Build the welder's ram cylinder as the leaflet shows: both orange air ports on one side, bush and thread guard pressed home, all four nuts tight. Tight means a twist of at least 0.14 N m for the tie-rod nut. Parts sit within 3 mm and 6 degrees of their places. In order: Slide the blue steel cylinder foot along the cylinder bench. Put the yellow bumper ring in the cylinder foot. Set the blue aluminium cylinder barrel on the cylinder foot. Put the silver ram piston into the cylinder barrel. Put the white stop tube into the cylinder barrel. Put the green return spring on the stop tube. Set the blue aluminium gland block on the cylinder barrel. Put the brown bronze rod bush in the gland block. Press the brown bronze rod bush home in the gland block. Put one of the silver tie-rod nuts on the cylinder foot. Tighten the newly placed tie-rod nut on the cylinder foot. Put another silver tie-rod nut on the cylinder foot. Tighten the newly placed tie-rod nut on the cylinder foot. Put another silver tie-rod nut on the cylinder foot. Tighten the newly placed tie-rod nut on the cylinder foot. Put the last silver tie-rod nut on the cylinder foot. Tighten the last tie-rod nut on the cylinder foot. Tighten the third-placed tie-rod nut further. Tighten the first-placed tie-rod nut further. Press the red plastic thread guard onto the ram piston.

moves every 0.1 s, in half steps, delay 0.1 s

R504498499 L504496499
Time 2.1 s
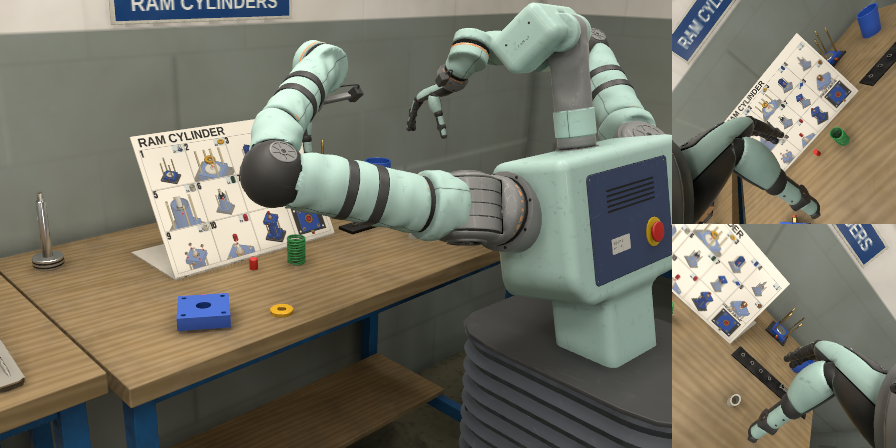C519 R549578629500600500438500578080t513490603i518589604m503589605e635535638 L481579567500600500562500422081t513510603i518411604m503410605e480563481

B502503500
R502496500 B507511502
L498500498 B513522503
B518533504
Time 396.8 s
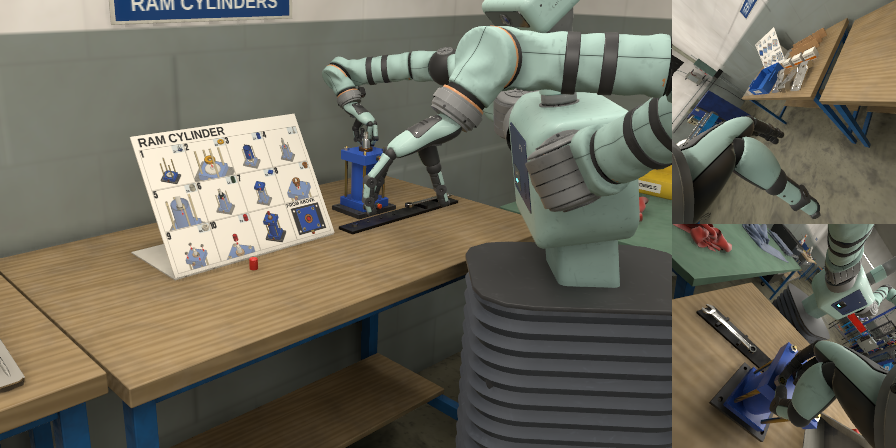C519 R520605703500600500568500427003t512527590i516550592m505536556e568551693 L523567463500600500596500527081t513510603i518411604m503410605e618527452

R504498501500424500500t501498500i500502499
R504498499500416500500t501495500i499506499m500500501
R504498499500414500500i499506499m500500504
R502496500500414500500t501497500i499504500m500500505
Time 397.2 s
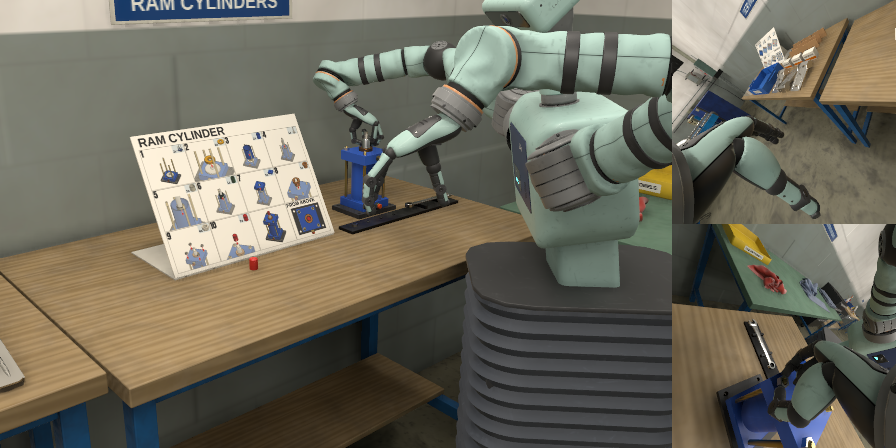C519 R520605703500600499598500480010t513523590i515555591m505536557e565546690 L523567463500600500596500527081t513510603i518411604m503410605e618527452

R502496500502420500500
R504496499502432500500t501500501m500500503
R504496497500460500500
hold
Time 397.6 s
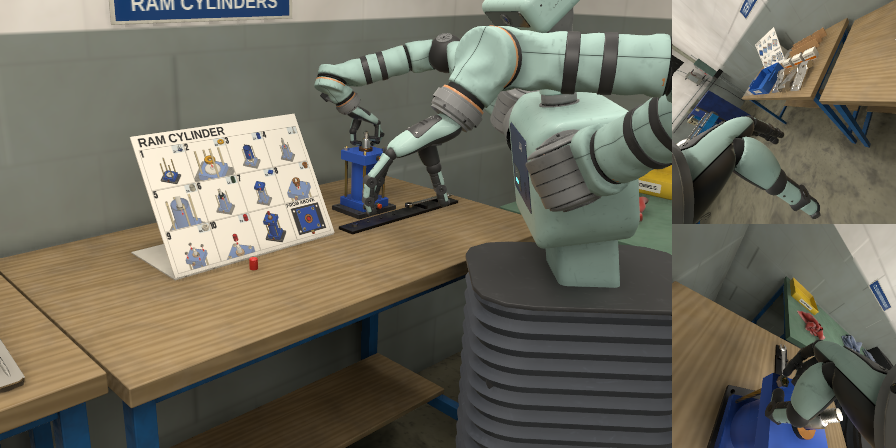C519 R520605703500600500596500528011t514522591i515557591m505536562e568543690 L523567463500600500596500527081t513510603i518411604m503410605e618527452

hold
R502498498
R503498496500506500500
R504496497500530500500
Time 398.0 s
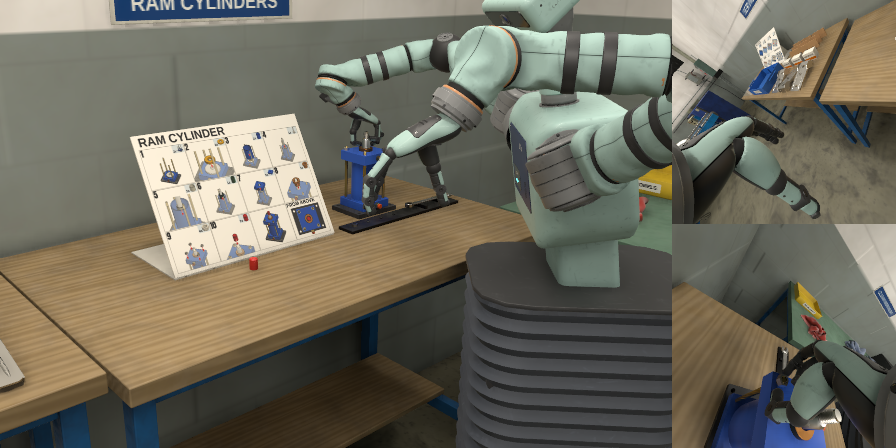C519 R520605702500600500596500527011t514522591i515557591m505536562e568543690 L523567463500600500596500527081t513510603i518411604m503410605e618527451

R502496498500556500500
R500498498500568500500
R500498500500566500500
R502498500500540502500
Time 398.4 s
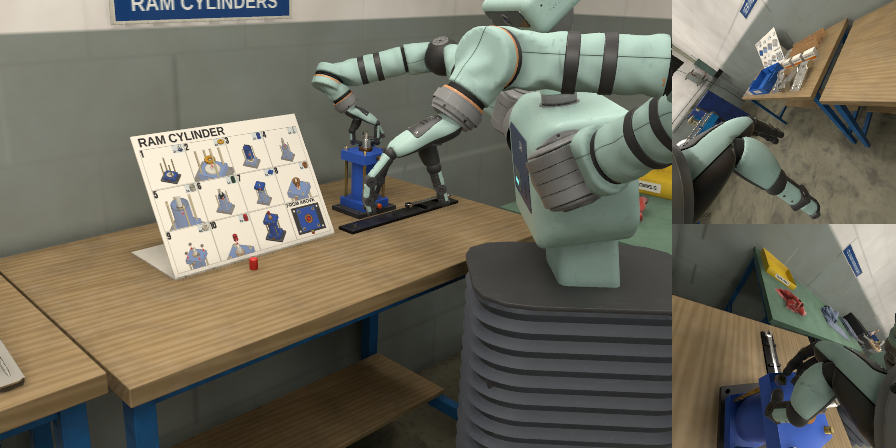C519 R520605702500600500598500481011t514522591i515557591m505536562e565546690 L523567463500600500596500527081t513510603i518411604m503410605e618527451

R504498499500514502500
R504496499500502500500
hold
hold
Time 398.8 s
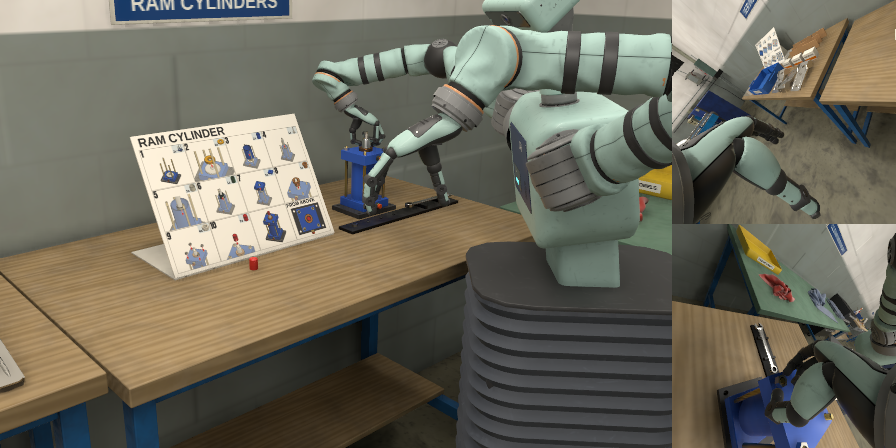C519 R520605702500600500597500475011t514522591i515556591m505536562e565546690 L523567463500600500596500527081t513510603i518411604m503410605e618527452

Rt501503499i500497500
Rt500505499i500495500
R502496500500502500500
R502496498500508500500t500503500i500496500
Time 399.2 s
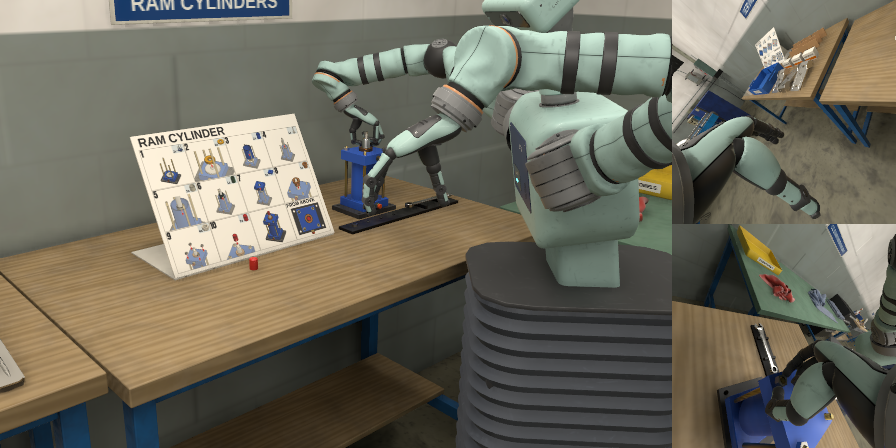C519 R520605702500600500597500474006t514526590i515553592m505536562e565546690 L523567463500600500596500527081t513510603i518411604m503410605e618527452

R502498498500534500500i500497500
R502498500500562500500t500499499i500498499
R502498500500574502500t501505497i501493496m500500498
R502498500500570502500t502512493i503488492m500500497
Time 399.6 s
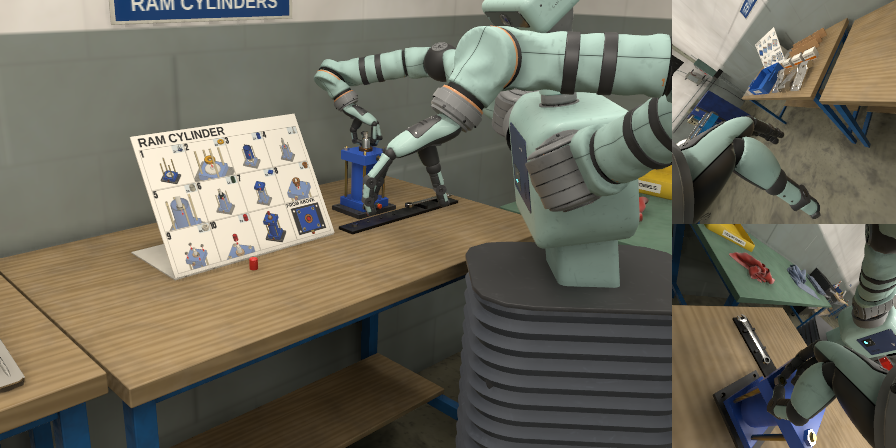C519 R520605702500600500579500439004t514526590i515550591m505536562e567550692 L523567463500600500596500527081t513510603i518411604m503410605e618527452

R502496500500544500500t502514493i503487492
R504496501500516500500t502514494i502488494m500500497
Rt503512495i502490496m500500497
Rt503509497i501493498
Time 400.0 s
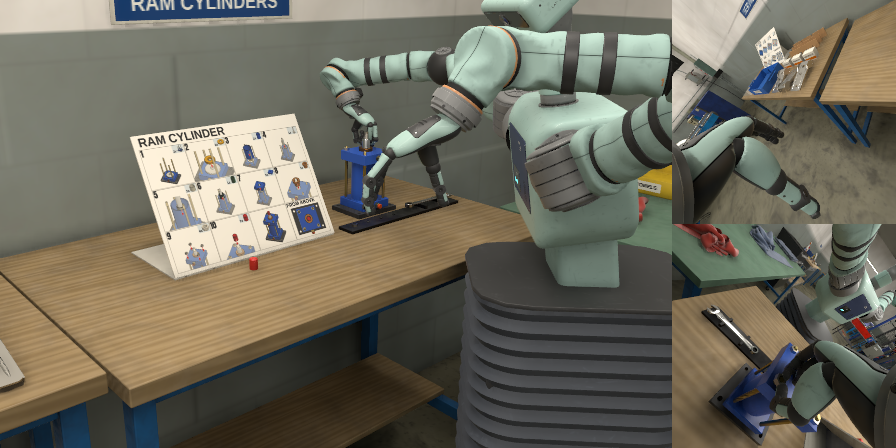C519 R519605702500600500566500424000t513530589i516546590m505536558e569551693 L523567463500600500596500527081t513510603i518411604m503410605e619527452

Rt502505498i500496498
Rt501502499i501499499m500500501
R506498503500494500500t500500499i500500499
R506498501500470500500t501499499i501501499
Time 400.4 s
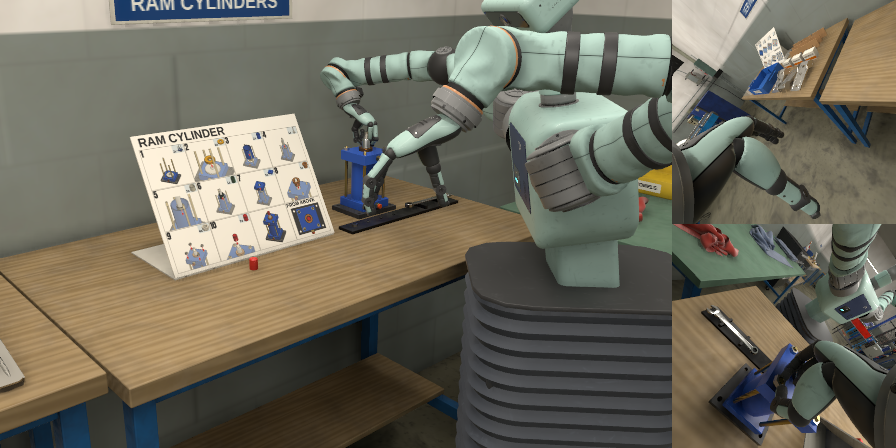C519 R519605702500600500567500426001t512528590i516548590m505536557e568551693 L523567463500600500596500527081t513510603i518411604m503410605e619527452

R506498501500442502500t501499500i500501499
R504496501500424502500t501498500i500502499
R504496499500416500500t500495501i499505500m500500501
R504496499500414498500t502494501i499507500m500500503
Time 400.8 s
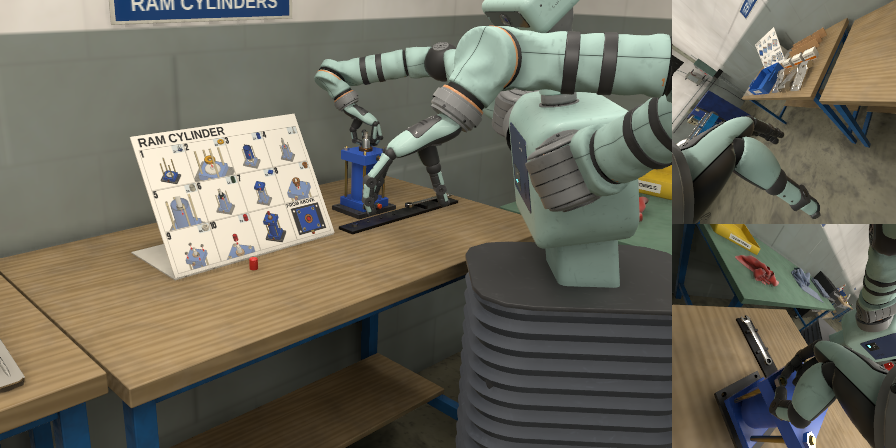C519 R520605702499600500595501470005t512525590i516551590m505536558e566547691 L523567463500600500596500527081t513510603i518411604m503410605e618527452

R504498499500414500500i499506501m500500504
R502498500500420500500t502499500i499503501
R502496500500434500500t501501500
R502496498500462500500i500500501
